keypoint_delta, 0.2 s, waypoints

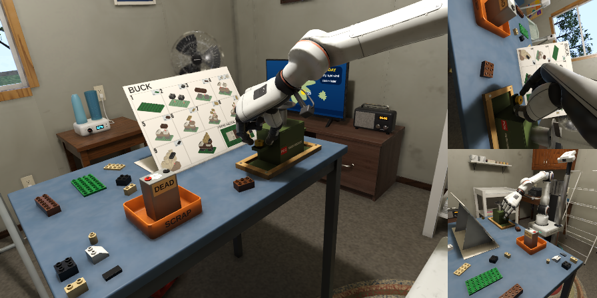R 76 301 794, 10 86 50, -98 0 19, 15, tips 21 40 177, 22 94 178, 9 60 99, -15 59 89, -31 55 82. Base. Camera 398, -3 37 93, 100 9 0

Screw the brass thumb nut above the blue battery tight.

R510499501477501506485501495t500500500i500500500m500500503r500500502l501500502 B500500500
